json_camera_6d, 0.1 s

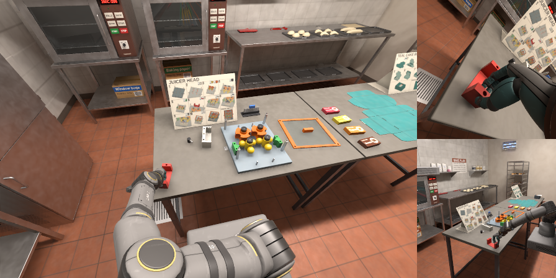R -213 196 730, 0 68 73, 5 -73 68, 14, tips 13 25 104, 18 52 105, 3 51 106. Base. Head -12 47. Camera 713, 0 -68 -73
{"arm": {"position": [-0.213, 0.196, 0.730], "rotation": [-0.999, -0.034, 0.034, 0.048, -0.730, 0.682], "gripper": 0.014, "thumb": [0.013, 0.025, 0.104], "index": [0.018, 0.052, 0.105], "middle": [0.003, 0.051, 0.106]}, "base": [0.000, 0.000, 0.000], "head": [-0.202, 0.819]}

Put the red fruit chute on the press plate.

{"arm": {"position": [-0.213, 0.196, 0.730], "rotation": [-0.999, -0.034, 0.034, 0.048, -0.730, 0.682], "gripper": 0.013, "thumb": [0.013, 0.025, 0.104], "index": [0.018, 0.048, 0.105], "middle": [0.004, 0.051, 0.105]}, "base": [0.000, 0.000, 0.000], "head": [-0.202, 0.819]}
